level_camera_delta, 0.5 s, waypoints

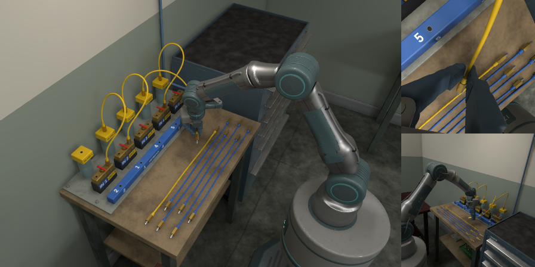R 17 1001 1034, 7 97 25, 99 -9 8, 7. Base. Camera 1051, 2 70 71, 100 -3 0

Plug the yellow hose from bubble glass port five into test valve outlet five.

R496427578566490498493 B500500500
